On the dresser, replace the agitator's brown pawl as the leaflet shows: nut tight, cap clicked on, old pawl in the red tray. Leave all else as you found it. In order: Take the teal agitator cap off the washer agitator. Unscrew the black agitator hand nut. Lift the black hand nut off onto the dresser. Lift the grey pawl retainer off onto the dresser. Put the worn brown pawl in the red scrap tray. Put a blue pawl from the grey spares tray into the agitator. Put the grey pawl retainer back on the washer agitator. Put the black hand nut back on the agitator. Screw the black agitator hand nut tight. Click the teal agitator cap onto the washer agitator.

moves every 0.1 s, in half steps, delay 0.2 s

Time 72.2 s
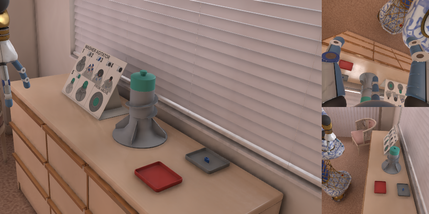C523 R401600484499600500448499586142t500418647i571541647m429541647e323519500

hold
B502498501
B507492502
B513485504
B519478506
B525471507
B530465509
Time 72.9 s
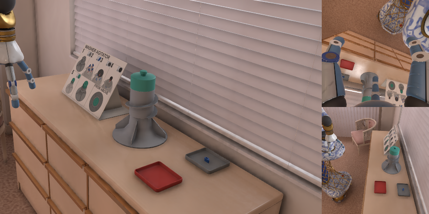C523 R407600482499600500448499585142t500418647i571541647m429541647e328519499

B535459510
B539455511
B542452512
B544450513
B544450513
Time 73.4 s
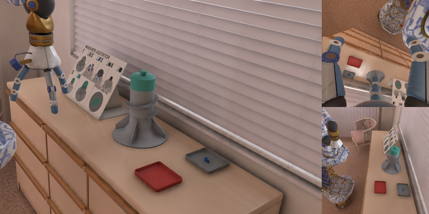C523 R434600477499600500444499583142t500418647i571541647m429541647e353519491

B543450513
B542452513
B539455511
B535459510
B531464509
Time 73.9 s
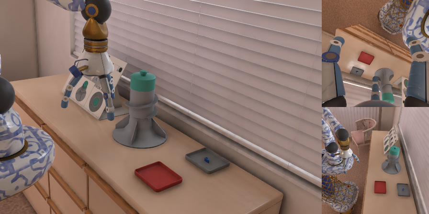C523 R470600472499600500440499580142t500418647i571541647m429541647e388519482

B527470508
B521476506
B514484504
B507491502
hold
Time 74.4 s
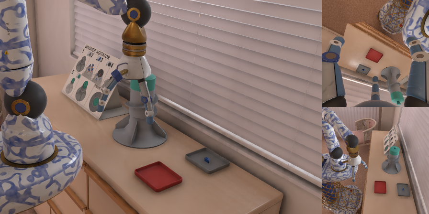C523 R492600470499600500438499579142t500418647i571541647m429541647e412519477

hold
hold
hold
hold
hold
R500500537500526500500t500505500i495497500m505497500
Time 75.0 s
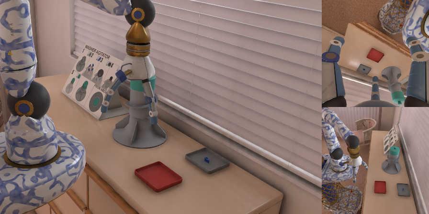C523 R493600469499600500438499578142t500418647i571541647m429541647e415519476

R499502579499552498500t500511500i491495500m509495500
R499504608499560498500t500511500i490494500m510494500
R499504625502562499500t500509499i491495499m509495499
R501504631502562499500t500507500i491495500m509495500
R499506633502560499500t500506500i490495500m510495500
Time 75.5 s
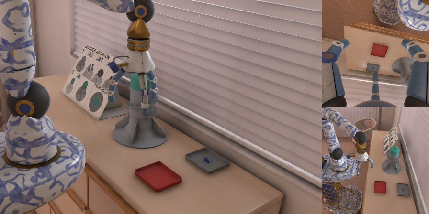C523 R493601488500600499471501596125t500429647i561535647m439535647e414519477

R498506635504560501500t500506500i490494500m510494500
R499504633504560501500t500506500i490494500m510494500
R499504633504562499500t500507500i490494500m510494500
R499504633504562499500t500508500i490494500m510494500
R499504633504560501500t500509500i490494500m510494500
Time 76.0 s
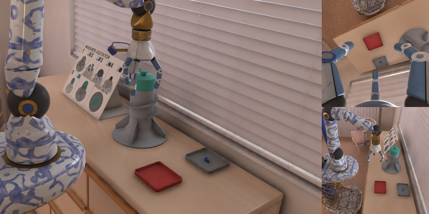C523 R493602524500600499529501596096t500439647i546527647m454527647e425519482

R499506633504560501500t500509500i490494500m510494500
R500506635504562499500t500509500i490494500m510494500
R499504633502560499500t500510500i495497500m505497500
R499504633502562499500t500512500i495498500m505497500
R501506632504562499500t500512500
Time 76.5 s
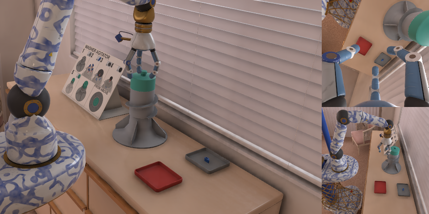C523 R493603561500600499578501563064t500453647i532518647m468518647e444524495

R499506631504560499500t500507498i488493496m512493496
R500506622502560499500t500501500i499499500m501500500
R501504595502562499500t500502500
R500504562504556499500
R500500529503534497500
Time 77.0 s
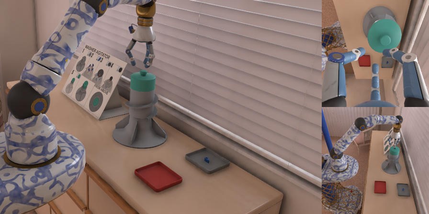C523 R493605596499600499600501509046t500465646i525514646m475514646e455540522

R502500508501512498500
Rm499500500
hold
R500498500
hold
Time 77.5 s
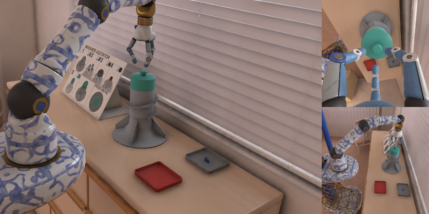C523 R493605601500600500599500488049t500467646i528516647m472516647e456546529

R501510502t500504500i495497500m505497500
R504530507
R505542509t500504500i495497500m505497500
R504546505t500504501i495497500m505497500
R502536501t500504500i495497500m505497500
R502524499t500505500i495497500m505497500
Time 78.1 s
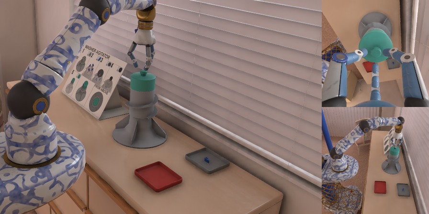C523 R493611603500600500599500488040t500471646i524514647m476514647e456547530

R500512500t500506500i495497500m505497500
Rt500505500i495497500m505497500
Rt500505500i497498500m501500500
R500502500t500505498i493496496m508496496
Rt500515493i480489488m521488488
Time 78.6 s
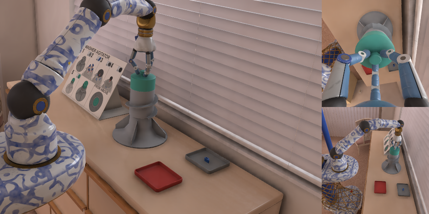C523 R494617603500600500599500488027t500478647i518510648m481511648e457548530

Rt500523487i470483478m531482478
Rt500519490i475485483m527485483
Rt500517491i477487485m525486485
R500498500
R500494500
R500488500
R500480500t500520490i474485483m528485483
R499482498t500519490i475486484m526485483
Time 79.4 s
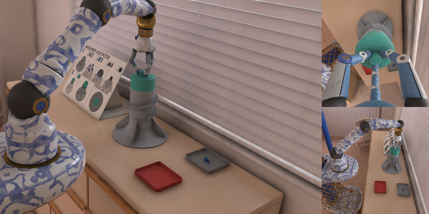C523 R494617603500600500599500488023t500480646i516509646m482510647e457548530

R500492500t500517491i477488485m524486485
R500498500t500520490i474486483m527484483
Rt500522488i471484480m530483480
Rt500524486i468483477m533481476
R500490500
R500474500
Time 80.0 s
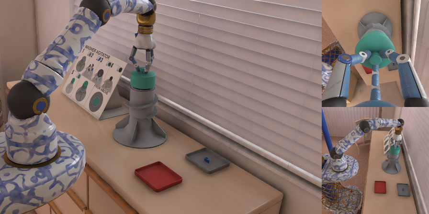C523 R494614603500600500599500488023t500480646i516509646m482510646e457547530

R499462498
R499454498
R479454498
R443464497
R413486493
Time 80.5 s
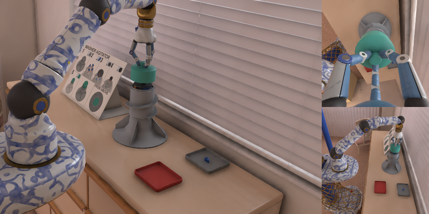C523 R494606603500600500599500488023t500481646i516509646m482510646e456547530

R394514492
R392544492
R401566494e470476481
R413582493
R426596493
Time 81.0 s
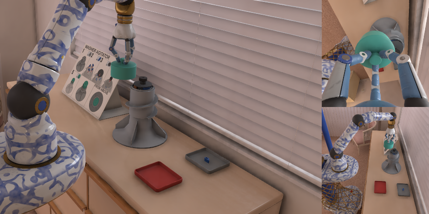C523 R471607601501600500599499488023t500481645i516509646m482510646e445537524

R439602496501500502500
R451608497
R464614497
R473618499
R479618500
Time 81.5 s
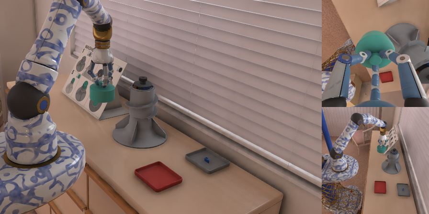C523 R451634600500600500599500488023t500481645i516509646m482510646e440537527

R487616499
R494602500
R498572501i468484477
R500544500
R500528500
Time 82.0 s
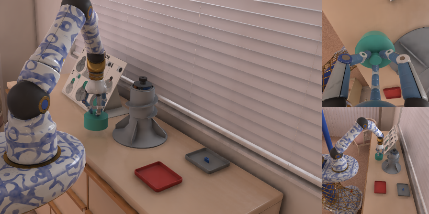C523 R446666600500600499599500488023t500481645i516509646m482510646e441549539

R500518500
hold
hold
Rt500512495i482491491m518490491
R502500499500502500500t500501500i499500500m501500500
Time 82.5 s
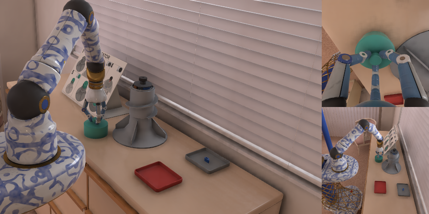C523 R445673600500600500599500488023t500481645i516510646m482510646e442552542

Rt500499500i501500500m499500500
Rt500499500i501501500m499501500
Rt500499499i501501499m499501499
R500498500t500498499i501501499m498501499
R500488500t500491500i509506500m492504500
R500478500t500486500i513507500m490506500
R500470500t500490501i510506501
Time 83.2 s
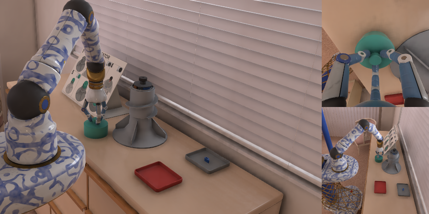C523 R446673600500600500599500487029t500477646i518511646m480512646e441552542

R501462498500506500500
R504440499501536502500i502501500m498501500e495470474
R506416500499566502500e485460467
R515398500498578501500e475458463
R523390502500580500500e477460463
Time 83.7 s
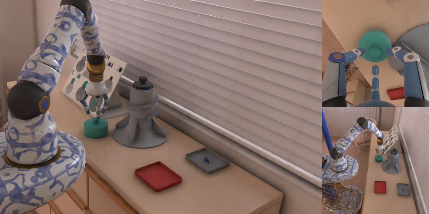C523 R446663600500600501597500475053t500465647i530517647m470518646e440547538

R538388502500582500500
R552394502498582501500
R568406504498582501500
R583414506498584501500
R595430507498582501500
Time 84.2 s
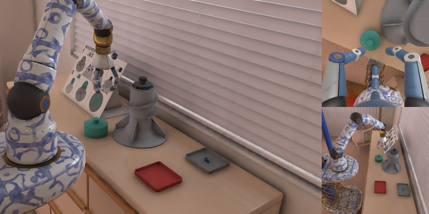C523 R454633600500600501552500415054t500465647i530517646m470518646e435537528

R606446508500582500500
R612466507500582500500
R607482506500580500500
R576498504498564501500e501546548
R540510501498550501500e457548562
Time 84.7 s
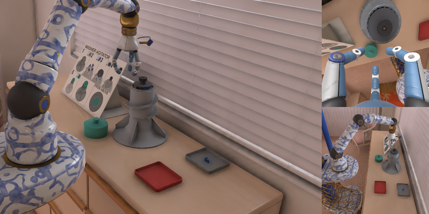C523 R481616602500600500475500403054t500465647i530517646m470518646e442541531

R519510503499544498500e443556565
R518506503499536498500e452562559
R511500503501518498500e474540534
Re491512511
hold
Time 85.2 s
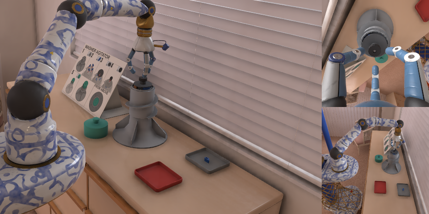C523 R493616603499600500431499427054t500465647i530517646m470518646e435555546

R502500499
R502504499t500504500i497498500m503498500
R503512497t500505500i496498500m504498500
R505522496t500505500i496498500m504498500
R504524499t500505500i496498500m504498500
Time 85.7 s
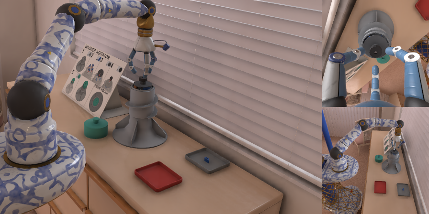C523 R494616603500600500430500428053t500466647i530517646m470517646e434557548

R502522499t500505500i496498500m504498500
R499516498t500505500i496498500m504498500
R500508500t500505500i496498500m504498500
R500504500t500505500i496498500m504498500
Rt500505500i496498500m504498500
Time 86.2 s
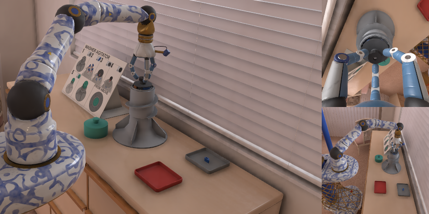C523 R494622602500600500430500428038t500474647i524514646m476514646e433558549

Rt500499500i496497500m504497500
Rt500499500i496497500m499500500
Rt500502499i499499499m501499499
R502500499t500513495i489494494m513493494
Rt500519492i481489489m522488489
R500500500500488500500t500518492i481489489m522487488
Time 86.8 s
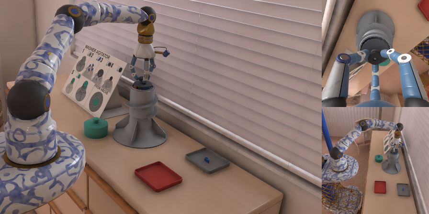C523 R494623602500600500430500428031t500477647i519511647m478512647e433558549

R499500498499444498500
R499502498499406498500i482488490m520487489
R502502499500390500500t500518491i480487488m522486487
R502502499498388501500t500521489i478485486m525485485
R499502498499388498500t500523488i476483484m528484483
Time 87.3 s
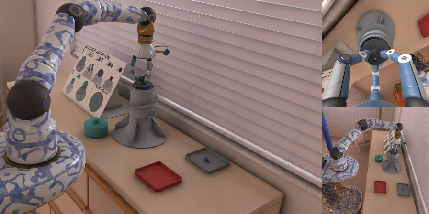C523 R494623602500600500463500407026t500479646i517511645m480511646e434557548

R499500498500388500500m529484482e508490490
R501500498500388500500m528484482
R501500498499390498500i475484483
R501500498499388498500
R501500498500388500500
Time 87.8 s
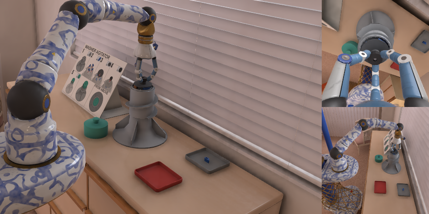C523 R494623603500600500564500423026t500480646i517511645m481511646e438554545

R503500497500390500500
R503500497499388498500
R504500499499388498500
R502500499500388500500e511496493
R502500499500390500500i476483484
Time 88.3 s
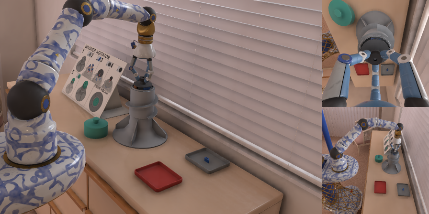C523 R494623602500600500598500520026t500480646i517511645m481511646e442551541

R502500499499390498500
R504500499499388498500
R504500499500388500500
R502500501500390500500
R502500501501388498500
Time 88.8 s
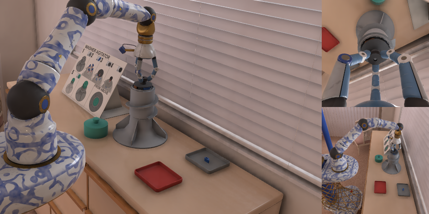C523 R494623602500600500530500596026t500480646i517511646m481512646e446549538

R502500501501388498500i475483483m526483483
R502500499500388500500
R502500499500390500500
R502500499500388500500e511500493
R502500501500390500500
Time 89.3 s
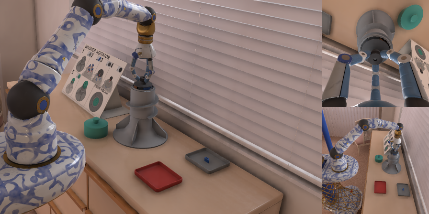C523 R494623602500600500431500572026t500480646i517511646m481512646e451548535

R501498502499388498500
R500498500502388499500
R500500500500388500500
R500500500500388500500
R500498500500402500500
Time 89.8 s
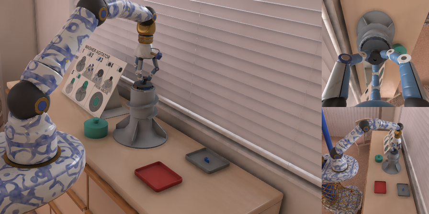C523 R494623602500600500404500473026t500480646i517511646m481512646e455548532

R500498500500446500500
R500500500500484500500
Rt500520490i480484487m522484487
Rt500517492i484486490m518486490
Rt500511495i489491494m512491494
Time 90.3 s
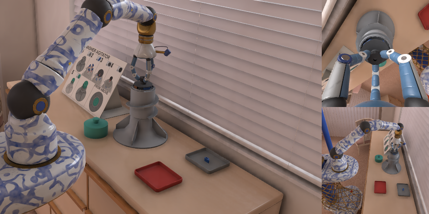C523 R494623602500600500442500419026t500480646i517511646m481512646e458548531

R500500500500502500500t500503499i497498499m503498499
Rt500499500i500501500m500501500
R500502500t500499500i501501500m500501500
Rt500499500i501501500m499501500
Rt500498500i502501500m498501500
R500500500500514500500t500495500i504502500m496502500
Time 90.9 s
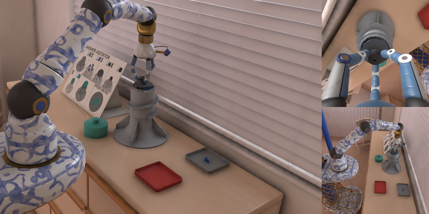C523 R494623602500600500441500419030t500477647i519512646m479513647e458548531

R500498500500558500500t500495500i505502500m496501500
R500496500500596500500m498500500
R500496500500608500500
R500498500500610500500
R500498500502612501500e478498510
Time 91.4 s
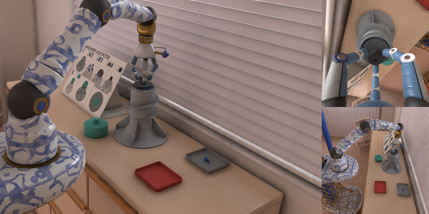C523 R494623602500600500414500449040t500472647i524514646m476514647e456548531

R500496500502612501500
R498496501500610500500
R500500500498610501500
R500500500501610502500
R500500500501612502500
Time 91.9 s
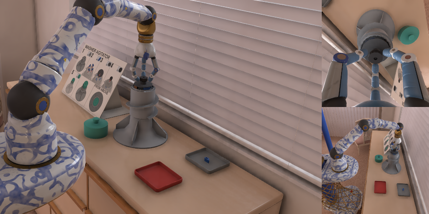C523 R494622602500600500414500552041t500472647i525514646m476514647e451548534

R499500498500610500500
R500500500500610500500
R500500500501612502500
R500500500501610502500e481506515
R500500500500610500500
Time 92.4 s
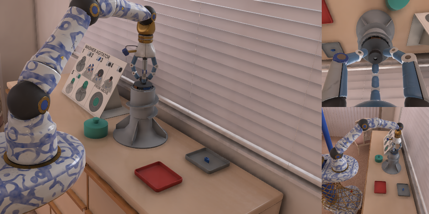C523 R494622602500600500504500600041t500472647i525514646m476514647e447549537

R500500500500610500500
R499500498501612502500
R500500500500612500500
R500500500500612500500
R500500500500610500500
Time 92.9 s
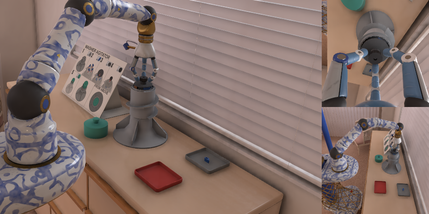C523 R494622602500600500590500544041t500472647i525514646m476514647e443550540

R499500498500610500500
R500500500500610500500e481512514
R500500500500612500500
R500500500500610500500
R499500498502610499500
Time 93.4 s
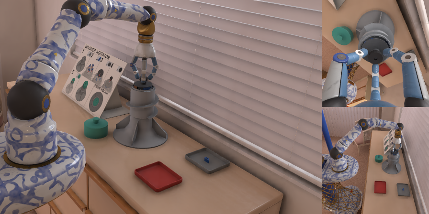C523 R494622602500600500581500442041t500472647i525514646m476514647e439553544

R500500500502612499500
R500500500500612500500
R500500500498612501500e487518514
R500500500501612502500
R500500500500596500500
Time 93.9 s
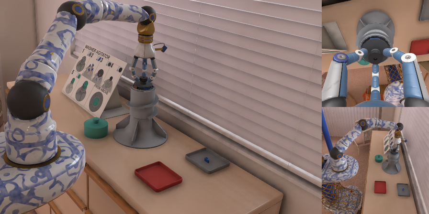C523 R494622602500600500488500401041t500472647i525514646m476514647e435555546

R499500498500554500500
hold
hold
hold
hold
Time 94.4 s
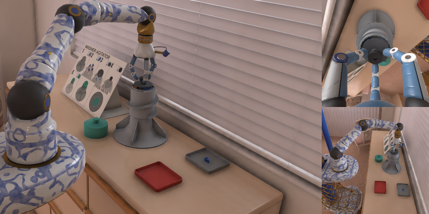C523 R494622602500600500429500430041t500472647i525514646m476514647e433558548

R502498499t500502500m501499500
R504498499500502500500t500505500i496498500m504498500
R502498499t500505500
Rt500505500i496498500m504498500
Rt500505500i496498500m504497500
Rt500501500i496498500m505497500
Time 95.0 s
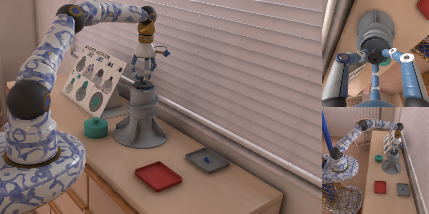C523 R495622602500600500428500430033t500476647i522513646m479512647e434558548

Ri496498500m500500499
R500500500500492500500t500506498i496497498m506496497
R502502499500452500500t500516493i485491492m517490491
R500504500500410500500t500520491i480488488m523487488e505494495
R500502500500392500500t500519491i480487488m524488487
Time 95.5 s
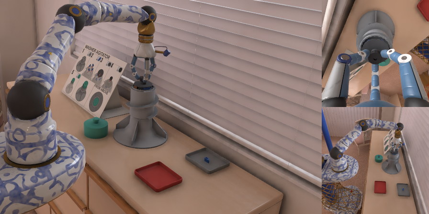C523 R495622602500600500434500425029t500478647i518511646m480511647e434558548

R501502498499390498500t500521490i478485486m526487485
R501502498499388498500t500523488i475484483m528486482
R502500499500388500500t500524487i474483482m529485481
R502500499500388500500m529486482
R502500499500388500500
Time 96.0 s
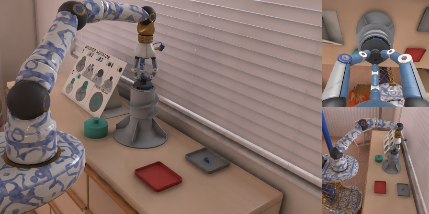C523 R494622602500600500531500405026t500480646i518511646m481510646e436555546

R502500499500390500500e510494491
R502500499500390500500
R502500499499388498500
R502500499500388500500
R502500499500388500500
